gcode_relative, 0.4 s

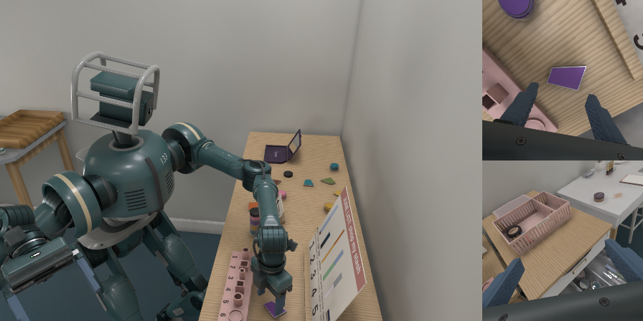R 376 -398 273, 88 -7 -46, -9 -100 0, 110. L 569 1 51, 1 0 -100, 95 -30 1, 64. Base. Camera 908 -534 831, -55 67 -50, 78 63 -1

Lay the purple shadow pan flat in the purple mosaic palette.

T2 G91 G1 X4.7 Y10.0 Z-22.9 A-0.3 B0.3 C-6.1 S64.5
